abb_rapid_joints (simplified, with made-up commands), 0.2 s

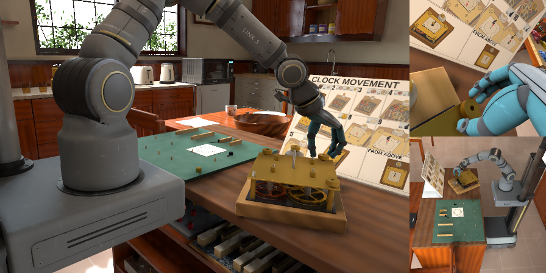R joints -17 34 -43 107 42 15 -17, 522 -182 105, -1 1 -100, 81 -58 -2, 32, tips 12 17 105, 20 61 106, 6 62 105. Torso joints 593. Base. Camera -145 -499 323, 65 71 -26, 74 -67 1
MoveAbsJ [-16.5,33.6,-43.2,107.5,42.4,15.1,-17.2], v10, fine, tool0;
g_MoveTo 31.6;
Set_thumb [12.1,17.0,104.6];
Set_index [20.0,61.0,105.5];
Set_middle [5.6,61.6,105.4];
Set_torso [593.4];
Set_base [0.0,0.0,0.0];

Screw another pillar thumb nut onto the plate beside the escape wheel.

MoveAbsJ [15.7,27.2,-13.3,105.6,57.6,20.2,-68.4], v800, fine, tool0;
g_MoveTo 31.9;
Set_thumb [12.0,17.3,104.6];
Set_index [20.4,60.8,105.5];
Set_middle [5.5,62.2,105.0];
